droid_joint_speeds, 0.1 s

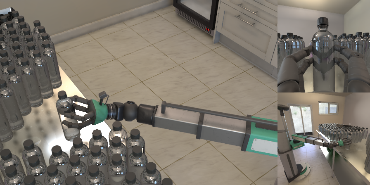R joints 77 142 142 118 -38 -24, 389 -905 135, 70 -65 29, -68 -73 1, 50, tips 18 -33 146, 18 33 146, -18 29 146, -18 -30 146. Torso joints 583. Camera 1026 -259 984, -66 -36 -66, -47 88 -1

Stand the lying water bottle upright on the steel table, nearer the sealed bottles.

[0.00, 0.001, 0.001, 0.04, -0.01, -0.03, 0.72, 0.000, 0.000, 0.000, 0.000, 0.000, 0.000, 0.000, 0.000, 0.000, 0.000, 0.000, 0.000, -0.021]
